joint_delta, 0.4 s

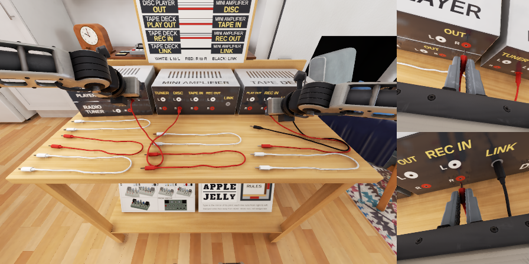R joints 108 57 -120 107 -132 47 72, 581 -279 42, 74 -1 -67, -1 -100 0, 11. L joints 120 45 -123 107 -122 55 79, 584 217 105, 74 5 -67, 5 -100 -1, 11. Torso joints 221. Base. Head -1 41. Camera 124 -1 343, 75 -1 -66, -2 -100 0

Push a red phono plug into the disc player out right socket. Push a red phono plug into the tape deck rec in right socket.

R492482505467515488486490 L487485505462511486481489 B500500500 E501499
